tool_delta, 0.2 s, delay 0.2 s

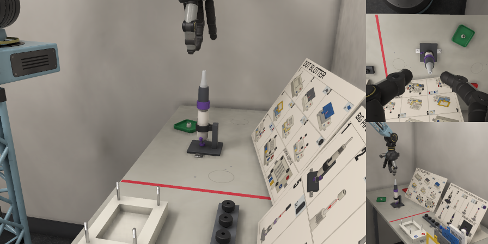R 33 112 948, 0 100 0, 26 0 97, 48, tips 0 -38 176, 30 122 159, 0 34 178, -30 122 159. Base. Camera 1250, 0 34 94, 100 0 0

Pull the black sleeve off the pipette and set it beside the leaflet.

R470509575500499497498t500501500i500502498m500500500r500503498 B500500500
